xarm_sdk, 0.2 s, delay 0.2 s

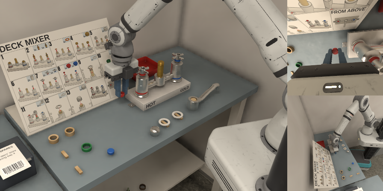R 483 375 77, 0 0 -100, 39 -92 0, 20. Camera -453 610 725, 78 -27 -57, -29 -95 4
arm.set_servo_cartesian([483.3, 374.5, 76.7, -179.8, -0.1, 23.0])
arm.set_gripper_position(151)

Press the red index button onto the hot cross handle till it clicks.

arm.set_servo_cartesian([488.5, 335.9, 166.4, -179.8, 0.1, 23.2])
arm.set_gripper_position(77)
